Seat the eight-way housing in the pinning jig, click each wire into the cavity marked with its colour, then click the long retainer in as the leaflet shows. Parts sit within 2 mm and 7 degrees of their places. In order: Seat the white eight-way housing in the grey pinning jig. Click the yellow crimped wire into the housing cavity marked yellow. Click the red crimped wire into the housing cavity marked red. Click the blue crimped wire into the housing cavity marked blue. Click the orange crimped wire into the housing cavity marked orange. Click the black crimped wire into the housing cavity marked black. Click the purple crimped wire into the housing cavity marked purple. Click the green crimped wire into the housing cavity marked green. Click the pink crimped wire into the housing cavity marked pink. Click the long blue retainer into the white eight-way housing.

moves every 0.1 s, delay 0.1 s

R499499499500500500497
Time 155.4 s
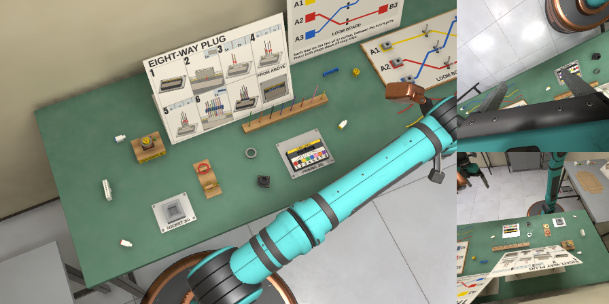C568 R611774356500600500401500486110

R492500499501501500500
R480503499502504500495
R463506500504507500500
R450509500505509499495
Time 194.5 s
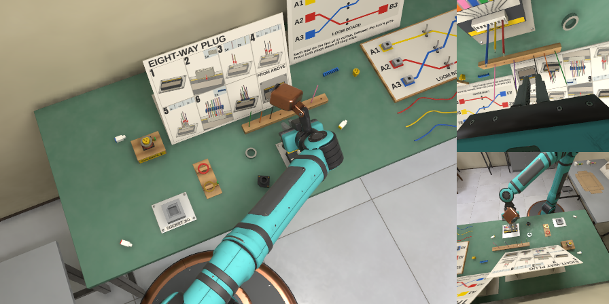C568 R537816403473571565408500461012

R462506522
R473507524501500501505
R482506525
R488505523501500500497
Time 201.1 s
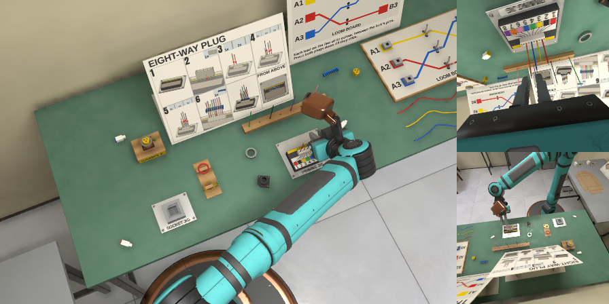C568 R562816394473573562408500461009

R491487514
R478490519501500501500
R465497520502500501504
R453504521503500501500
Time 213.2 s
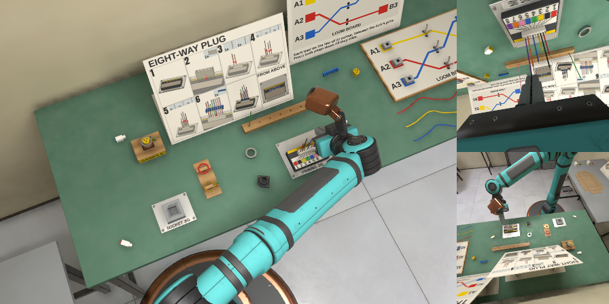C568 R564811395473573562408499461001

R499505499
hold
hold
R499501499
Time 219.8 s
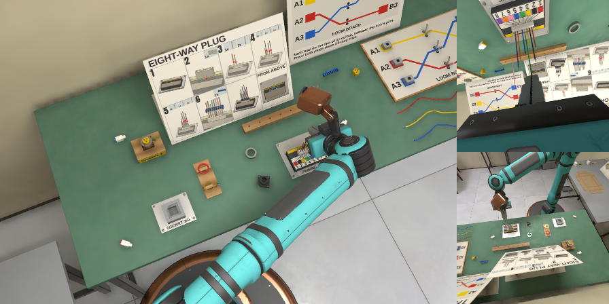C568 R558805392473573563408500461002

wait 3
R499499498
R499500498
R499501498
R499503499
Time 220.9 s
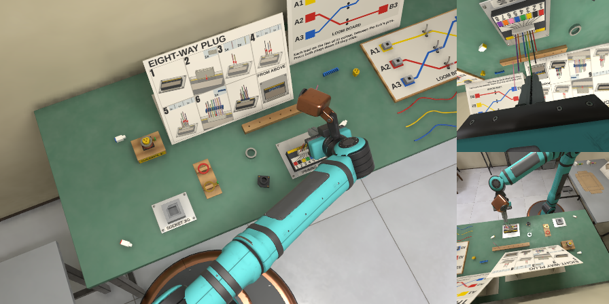C568 R558807392474573563408501461002

R499506499
R499506499
R500505499
R500505499
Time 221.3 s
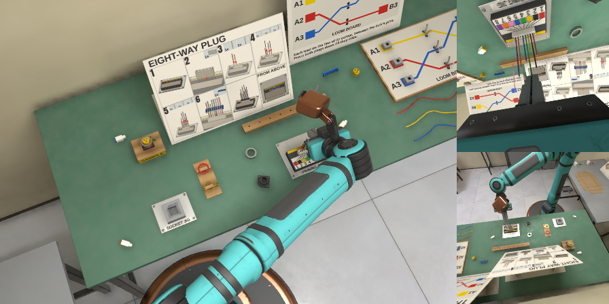C568 R558810392473573563408500461002

hold
R500503499499500500500
R500501500
R500498500
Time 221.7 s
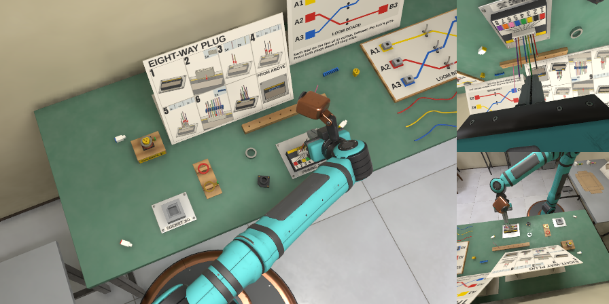C568 R558810392473573563408500461002

R499496500
R499496499
hold
hold
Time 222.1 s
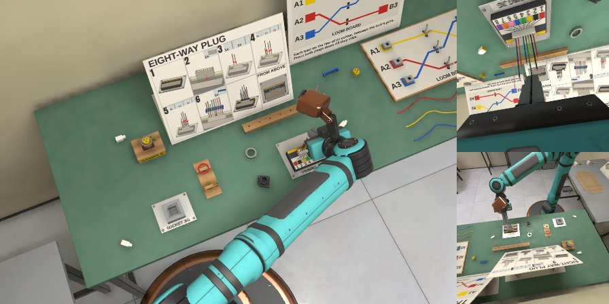C568 R558809392473573563408500461002

hold
R500500499
R500501499500500500514
R500501499500500500508
R499498500
R496490505
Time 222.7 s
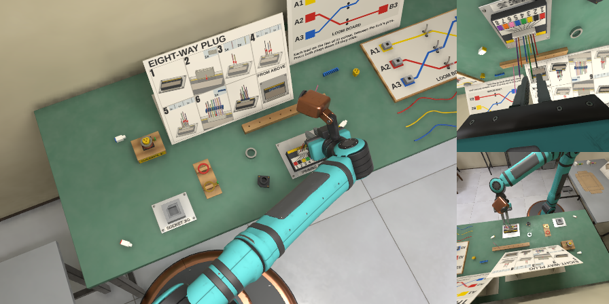C568 R558810392473573563408500461009

R495483514501500500500
R502485526
R512492538502500500503
R521499548503500500500
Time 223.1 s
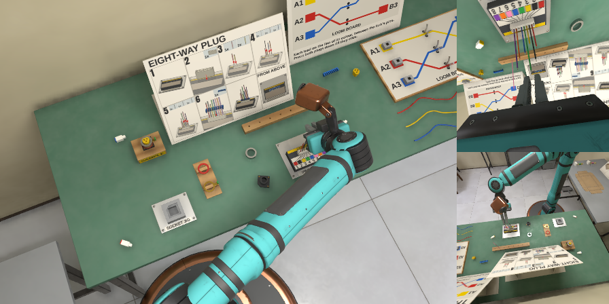C568 R558805399473573563408500461011

R525503552504500500500
R523504551504500500500
R517505547
R506505541
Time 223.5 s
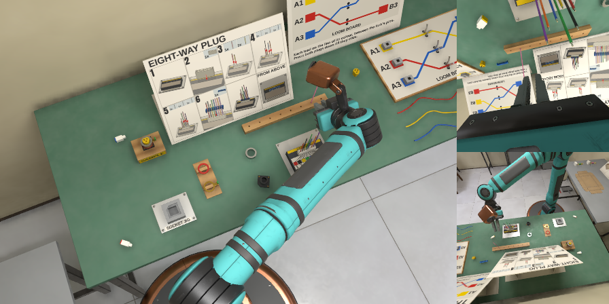C568 R566807415473571565408501461012

R498506534502501500505
R492505529
R491505523501500500497
R493503514
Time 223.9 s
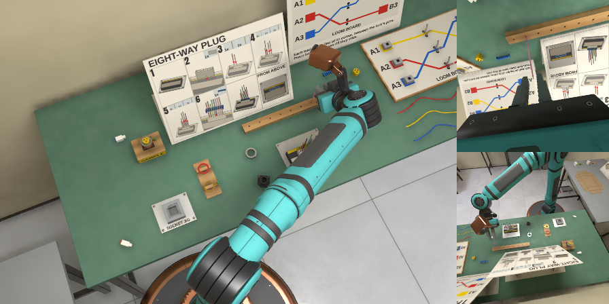C568 R566809430473570567408502461017

R496501506
hold
hold
hold
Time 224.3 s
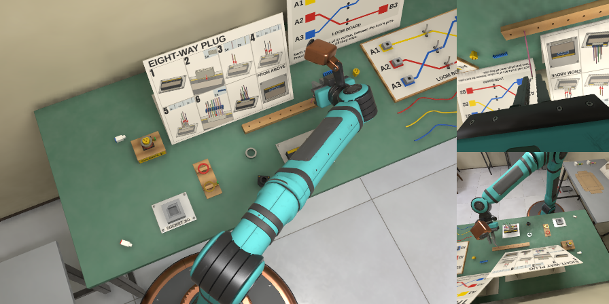C568 R565810433473570566408502461014

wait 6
R499498499501500500486
hold
hold
hold
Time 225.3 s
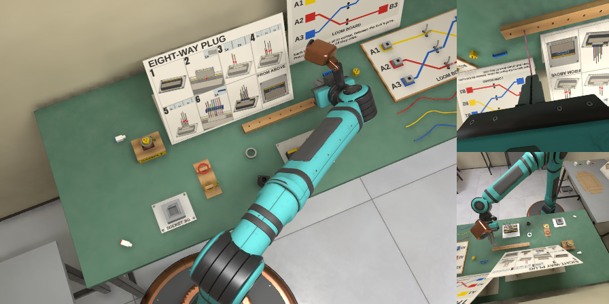C568 R565810433473569567408502461001

R499497498
R499494498
R499490499
R499487499
R499482499
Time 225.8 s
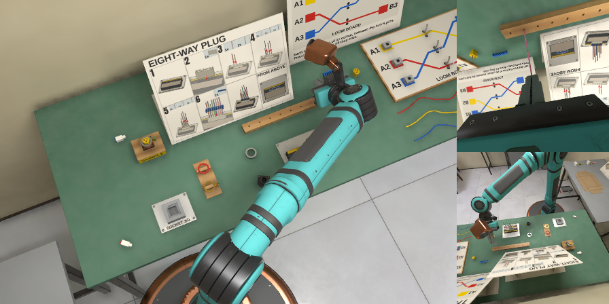C568 R565808433473569567408502461001

R499476498
R495475488499500500500
R489481472498500500500
R484487456497500500500
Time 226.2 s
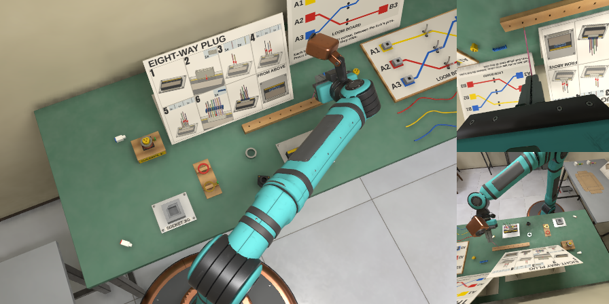C568 R564801431473570566408502461001

R481491447497500500500
R483495446497500500500
R486497448497500500500
R494498452
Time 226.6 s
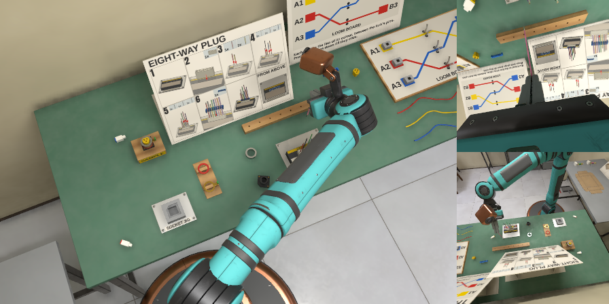C568 R558798413473572564408500461001

R502499456498500500500
R508501462
R510502469
R508504478
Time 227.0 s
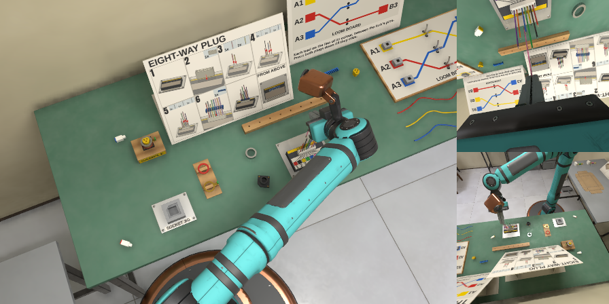C568 R559798398473573563408500461001

R504506488
R502506495
hold
hold
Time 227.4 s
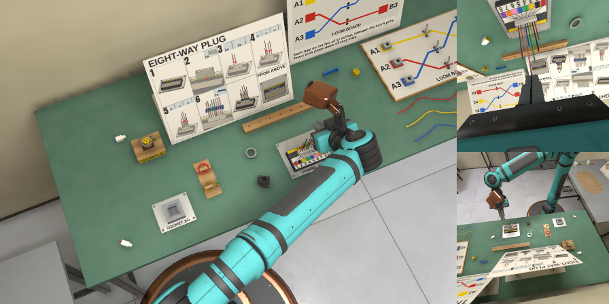C568 R561801394473573563408500461001

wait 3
R500499498
R500501498
R499503498
R499504499
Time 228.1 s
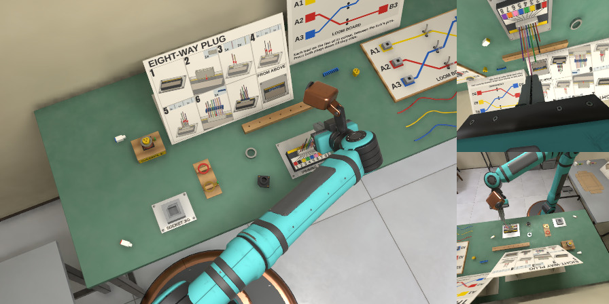C568 R561801393473573563408500461001

R499505499
R499505499
R499505499
R498505499
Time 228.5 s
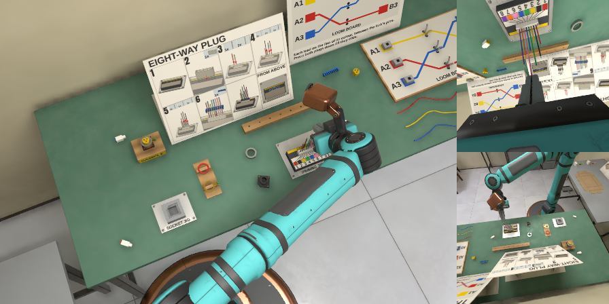C568 R561804393473573563408500461001

R499505499500500499500
R499505499
R499505499
hold
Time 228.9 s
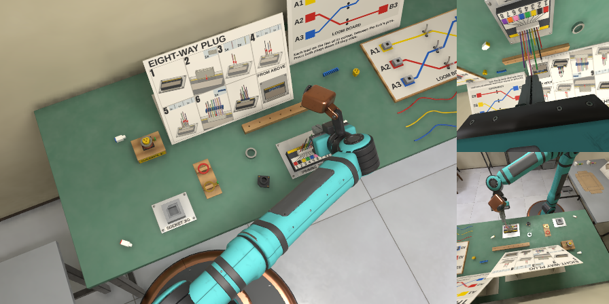C568 R561806394474573563408500461001

hold
R499501499
R499498499
R499496499
hold
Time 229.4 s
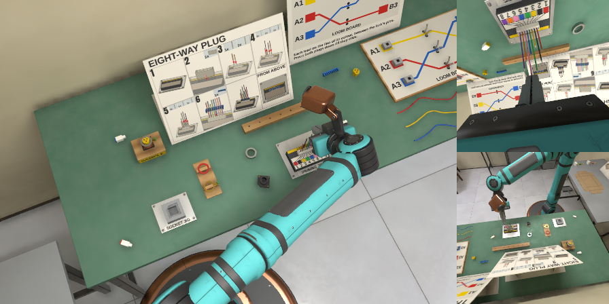C568 R561806393474573563408500461001

hold
R500498499
hold
hold
R499498499
